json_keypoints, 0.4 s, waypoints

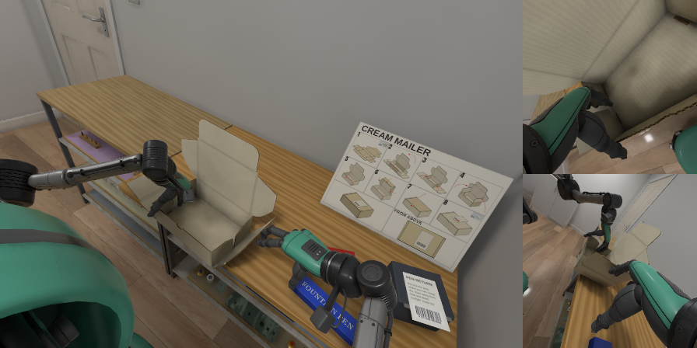R 423 -242 861, 10 39 -92, 21 89 40, 96, tips 16 -13 123, 24 102 125, 7 106 125, -9 41 66, -21 39 59. L 414 102 807, -26 28 -93, -96 -2 26, 93, tips 13 12 122, 20 -86 129, 7 -106 124, -16 -101 121, -28 -99 105. Base. Camera 103 -330 1354, 70 36 -62, 55 -82 14
{"right": {"points": [411.4, -288.9, 971.3, 410.9, -293.8, 838.1, 435.4, -190.4, 884.7], "thumb": [15.5, -12.6, 122.9], "index": [23.6, 102.4, 125.4], "middle": [6.6, 106.5, 125.2], "ring": [-9.5, 40.5, 66.0], "little": [-21.2, 39.1, 59.3]}, "left": {"points": [445.3, 69.5, 917.9, 359.8, 101.1, 821.6, 468.9, 103.8, 792.0], "thumb": [13.5, 12.3, 122.3], "index": [20.4, -85.7, 128.9], "middle": [7.4, -105.8, 124.3], "ring": [-16.2, -101.1, 121.1], "little": [-28.1, -99.1, 105.1]}, "base": [0.0, 0.0, 0.000]}

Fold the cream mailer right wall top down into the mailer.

{"right": {"points": [421.5, -251.7, 983.2, 421.2, -257.7, 853.7, 431.0, -165.7, 886.6], "thumb": [15.2, 1.9, 124.6], "index": [23.5, 92.3, 125.2], "middle": [6.5, 92.0, 125.1], "ring": [-9.5, 40.6, 66.0], "little": [-21.0, 39.1, 59.2]}, "left": {"points": [446.1, 69.3, 916.8, 360.4, 101.3, 820.9, 468.8, 104.0, 790.9], "thumb": [13.6, 12.0, 122.4], "index": [20.4, -86.0, 128.9], "middle": [5.7, -104.5, 124.5], "ring": [-14.7, -100.8, 121.2], "little": [-27.9, -99.4, 105.4]}, "base": [0.0, -0.1, 0.000]}
